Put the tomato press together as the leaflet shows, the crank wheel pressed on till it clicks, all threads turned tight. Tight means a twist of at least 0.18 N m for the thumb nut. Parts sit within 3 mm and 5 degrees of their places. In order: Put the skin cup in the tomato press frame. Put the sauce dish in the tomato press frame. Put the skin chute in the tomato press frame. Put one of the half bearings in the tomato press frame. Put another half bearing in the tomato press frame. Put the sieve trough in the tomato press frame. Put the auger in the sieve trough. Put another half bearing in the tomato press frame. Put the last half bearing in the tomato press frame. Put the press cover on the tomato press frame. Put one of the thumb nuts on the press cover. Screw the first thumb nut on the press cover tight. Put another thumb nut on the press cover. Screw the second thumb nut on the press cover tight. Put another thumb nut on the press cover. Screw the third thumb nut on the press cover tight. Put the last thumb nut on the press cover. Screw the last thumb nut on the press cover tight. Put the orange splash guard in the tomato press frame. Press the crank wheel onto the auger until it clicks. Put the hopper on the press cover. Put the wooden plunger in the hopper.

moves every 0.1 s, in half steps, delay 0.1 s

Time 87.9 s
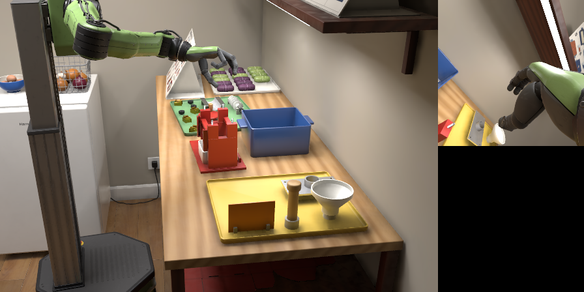C525 R507615636557575467582449525056t515511624i524582625m506582625r490540566e423575585

B501499582
B501499585
B500499587
B501499587
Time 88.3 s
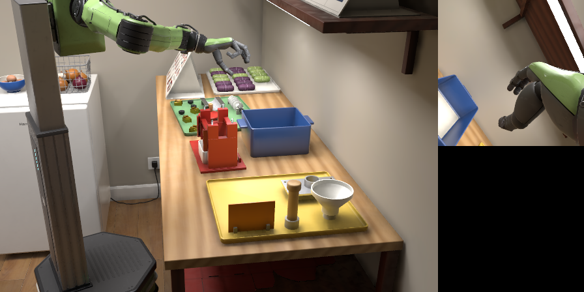C525 R517615673563575482574449544056t515511624i524582625m506582625r490540566e449575604

B501499587
B501499588
B501499589
B501499587
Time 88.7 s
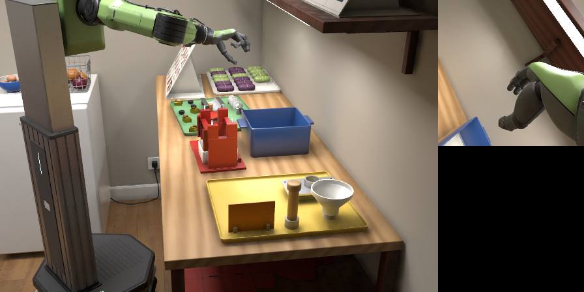C525 R518615714566575499560449561056t515511624i524582625m506582625r490540566e470575630

B501499586
B501499585
B501499582
B501499579
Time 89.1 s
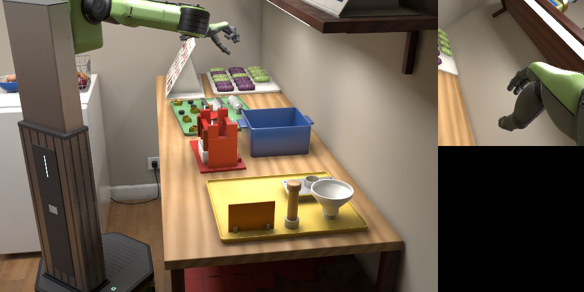C525 R509615753564575515543449574056t515511624i524582625m506582625r490540566e483575659

B501499576
B501499572
B501498568
B501498563
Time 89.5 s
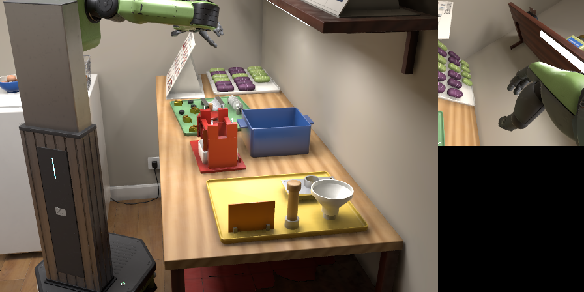C525 R493615784559575529526449582056t515511624i524582625m506582625r490540566e488575686

B502498559
B502498554
R500500500 B501498549
B501498544
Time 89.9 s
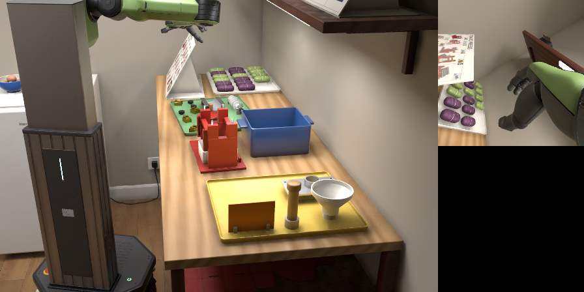C525 R477615806553575538511449585056t515511624i524582625m506582625r490540566e488575707

B501498536
B502498531
B501498525
B501498519
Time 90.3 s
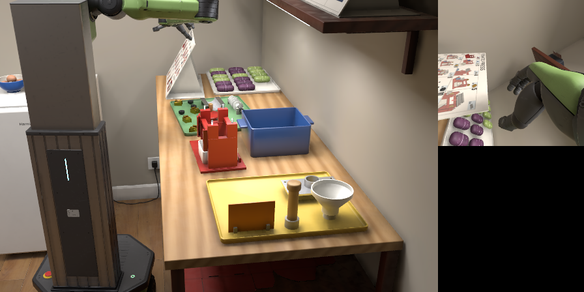C525 R465615817549575544503449586056t515511624i524582625m506582625r490540566e487575719

B501498512
R500498497 B501498505
R501500499
R501500499500500500500
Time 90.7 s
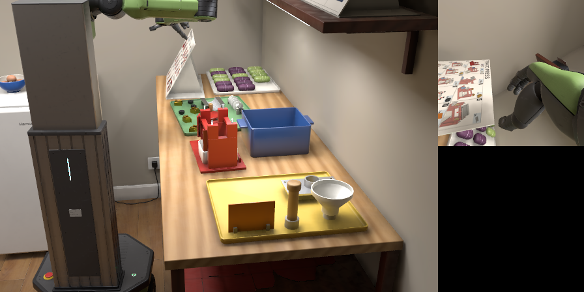C525 R461615821548575545500449586056t515511624i524582625m506582625r490540566e486575722

hold
hold
R499468504507502496500 B500500500
R499436507513504490500e501470507
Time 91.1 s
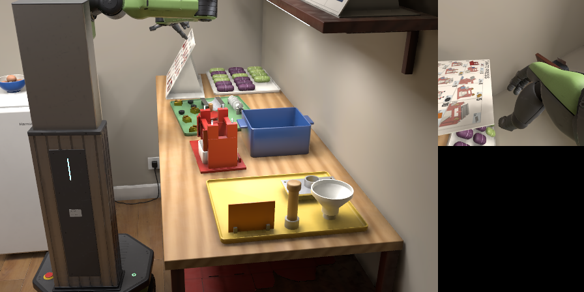C525 R461615820548575545500449586056t515511624i524582625m506582625r490540566e486575722

R500412506517506489500e500450514
R500402506518506487500e497444511
R506406511517504486500e497448508
R517426520513500484500e497464503
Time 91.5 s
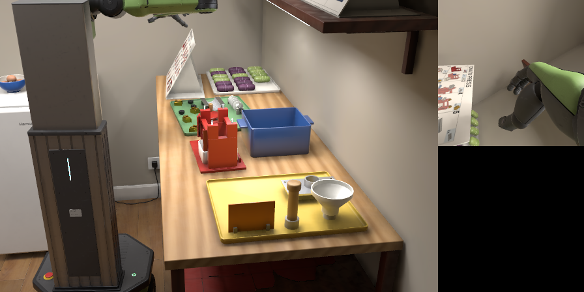C525 R462596822556565552498438579056t515511624i524582625m506582625r490540566e486563725

R530486535500494489500
R541544547486488494500
R550578547479484499500
R551586540479482499500
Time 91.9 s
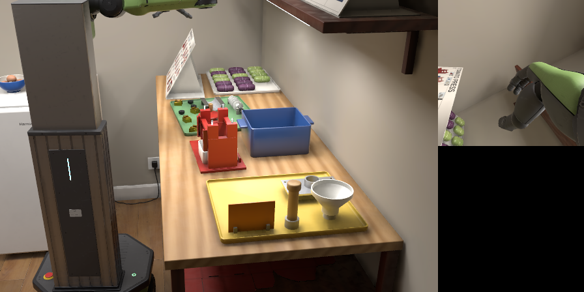C525 R470599831557564552489443582056t515511624i524582625m506582625r490540566e486563725

R550590527480482500500
R552590516479484501500
R555590507480484503500
R555588501482482501500
